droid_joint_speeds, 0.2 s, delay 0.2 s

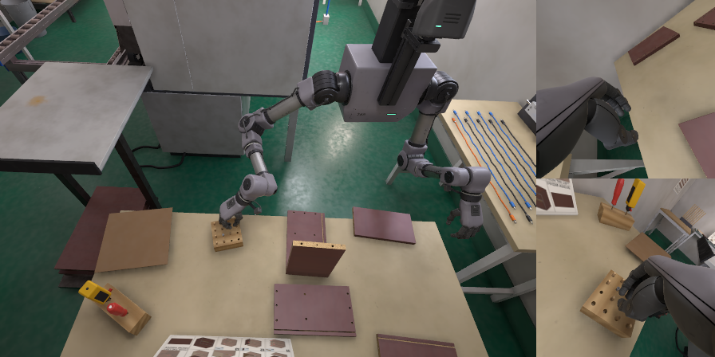R joints -14 53 108 15 -85 95, 390 -582 867, 7 4 -100, 25 -97 -2, 5, tips 16 39 122, 22 59 124, 5 60 124, -11 40 65, -27 38 59. L joints 7 3 126 3 -96 2, 463 278 923, -1 -1 -100, -100 -1 1, 36, tips 15 -21 125, 23 -72 125, 5 -72 125, -13 -73 121, -34 -73 109. Torso joints 445. Base. Camera 913 -496 1855, -61 6 -79, 5 100 3

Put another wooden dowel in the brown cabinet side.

[-0.01, -0.09, -0.06, -0.09, 0.06, -0.03, 0.82, 0.000, 0.000, 0.000, 0.000, 0.000, 0.000, 0.000, 0.000, 0.000, 0.000, 0.000, 0.000, 0.000, 0.000, 0.000, -0.01, 0.00, 0.01, 0.00, 0.00, 0.00, 0.62, 0.000, 0.000, 0.000, 0.000, 0.000, 0.000, 0.000, 0.000, 0.000, 0.000, 0.000, 0.000, 0.000, 0.000, 0.000, 0.000, 0.000, 0.000, 0.00]
